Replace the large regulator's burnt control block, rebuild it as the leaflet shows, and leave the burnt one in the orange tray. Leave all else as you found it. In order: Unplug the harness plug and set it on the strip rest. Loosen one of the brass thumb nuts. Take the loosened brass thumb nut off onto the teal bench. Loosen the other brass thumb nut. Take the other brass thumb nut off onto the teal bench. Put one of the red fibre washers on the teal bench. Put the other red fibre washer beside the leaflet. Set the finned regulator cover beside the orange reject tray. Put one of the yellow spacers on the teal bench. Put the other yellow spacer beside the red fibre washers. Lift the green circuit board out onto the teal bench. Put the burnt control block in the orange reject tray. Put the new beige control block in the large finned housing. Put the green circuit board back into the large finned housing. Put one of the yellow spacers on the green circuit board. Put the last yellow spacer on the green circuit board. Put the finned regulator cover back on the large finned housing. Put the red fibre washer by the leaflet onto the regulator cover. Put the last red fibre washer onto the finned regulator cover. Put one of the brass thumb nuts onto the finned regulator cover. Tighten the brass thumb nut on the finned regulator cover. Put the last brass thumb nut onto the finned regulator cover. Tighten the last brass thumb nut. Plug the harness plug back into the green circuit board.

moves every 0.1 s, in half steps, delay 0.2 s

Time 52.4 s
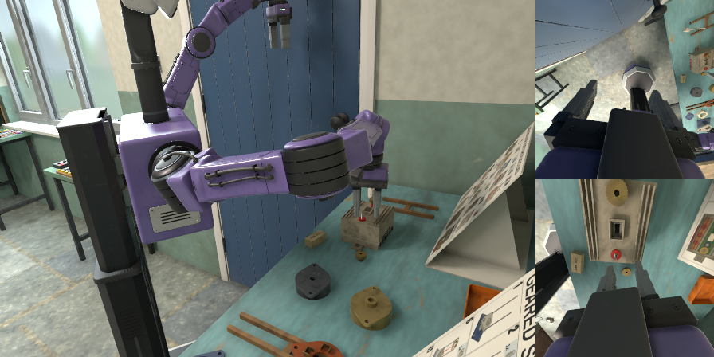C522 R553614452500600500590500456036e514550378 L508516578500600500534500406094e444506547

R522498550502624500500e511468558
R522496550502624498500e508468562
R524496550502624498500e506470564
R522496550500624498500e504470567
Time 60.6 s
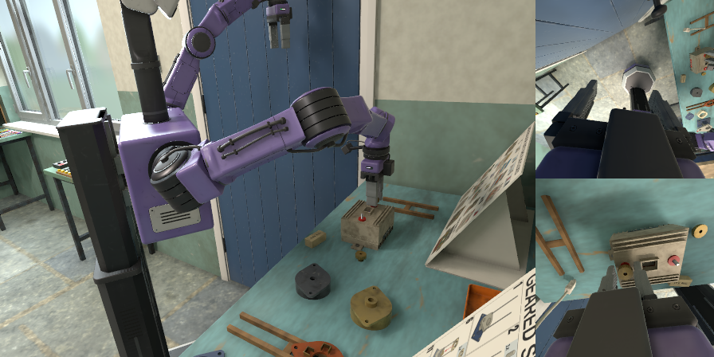C522 R564618475500600500436500423032e519540408 L508516578500600500534500406094e444506547

R500500500500530500468
R500498500500458500500
R500500500500404500500e511526480
R500500500500374500500
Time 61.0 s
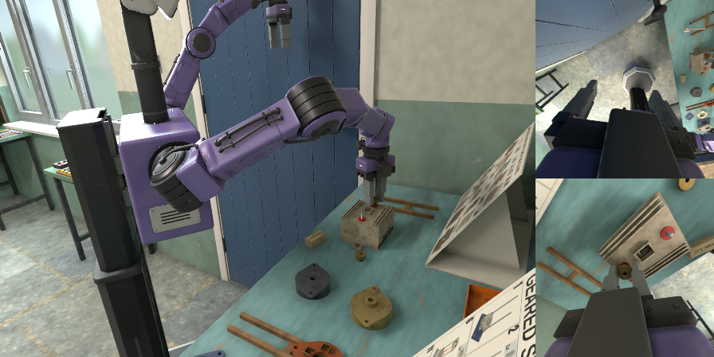C522 R564618475500600500409500459026e518536411 L508516578500600500534500406094e444506547

R500500500502366500500e514538474
R500500500502364500500
R500500500500364500500e511540480
R500500500500366500500
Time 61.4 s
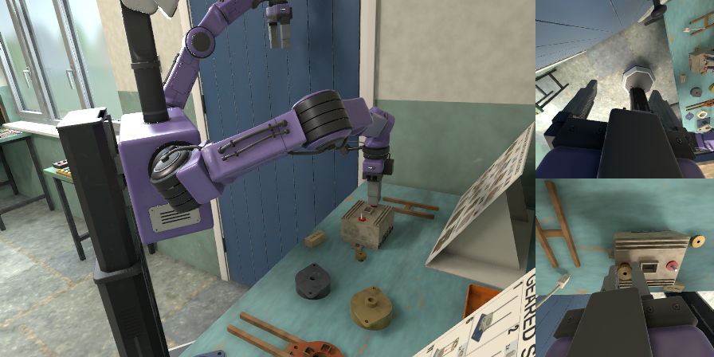C522 R564618475500600500467500406025e520541407 L508516577500600500534500406094e444506547

R500500500500366500500e508536485
R500500500500366500500
R500500500500364500500e508536489
R500500500500364500500
